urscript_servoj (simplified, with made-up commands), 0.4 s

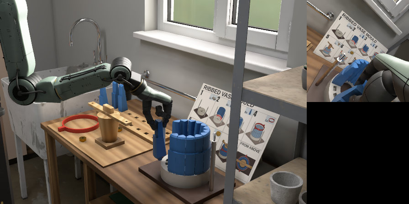R joints 59 -2 111 15 -71 -29, 386 -381 225, 2 -11 -99, 85 -51 8, 10, tips 19 36 148, 21 75 150, 8 54 76, -13 52 67. Torso joints 831. Camera -701 -1155 814, 75 56 -35, 59 -80 0
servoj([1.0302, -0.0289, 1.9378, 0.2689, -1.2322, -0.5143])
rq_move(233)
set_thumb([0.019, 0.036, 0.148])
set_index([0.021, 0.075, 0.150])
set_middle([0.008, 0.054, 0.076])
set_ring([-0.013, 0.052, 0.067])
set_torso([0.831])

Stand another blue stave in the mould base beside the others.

servoj([1.0883, 0.0446, 1.8597, 0.2859, -1.2416, -0.5487])
rq_move(255)
set_thumb([0.021, 0.055, 0.142])
set_index([0.024, 0.056, 0.144])
